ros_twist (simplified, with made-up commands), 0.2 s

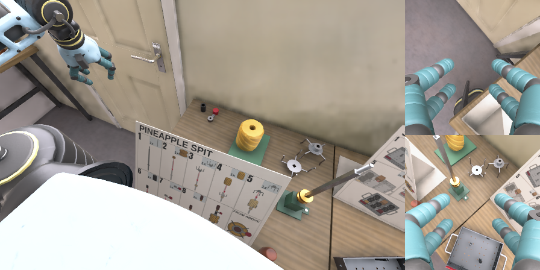R 353 -353 377, 37 52 -77, 81 -58 0, 53, tips 19 -35 131, 19 34 131, -19 35 131, -19 -35 131. L 317 535 339, 20 29 -94, 82 -57 0, 44, tips 18 30 131, 19 -30 131, -19 -30 131, -19 30 131. Base. Head 32 57. Camera 112 36 675, 46 28 -84, 52 -85 0

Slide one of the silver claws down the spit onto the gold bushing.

right_twist: {linear: {x: 0.005, y: -0.001, z: -0.002}, angular: {x: 0.01, y: 0.02, z: 0.00}}
right_gripper: {position: 0.053}
right_thumb: {thumb_x: 0.000, thumb_y: 0.000, thumb_z: 0.000}
right_index: {index_x: 0.000, index_y: 0.000, index_z: 0.000}
right_middle: {middle_x: 0.000, middle_y: 0.000, middle_z: 0.000}
right_ring: {ring_x: 0.000, ring_y: 0.000, ring_z: 0.000}
left_twist: {linear: {x: 0.005, y: -0.001, z: -0.001}, angular: {x: 0.00, y: 0.00, z: 0.00}}
left_gripper: {position: 0.044}
left_thumb: {thumb_x: 0.000, thumb_y: 0.000, thumb_z: 0.000}
left_index: {index_x: 0.000, index_y: 0.000, index_z: 0.000}
left_middle: {middle_x: 0.000, middle_y: 0.000, middle_z: 0.000}
left_ring: {ring_x: 0.000, ring_y: 0.000, ring_z: 0.000}
cmd_vel: {linear: {x: 0.124, y: -0.023}, angular: {z: 0.41}}
head: {pan: 0.00, tilt: 0.00}
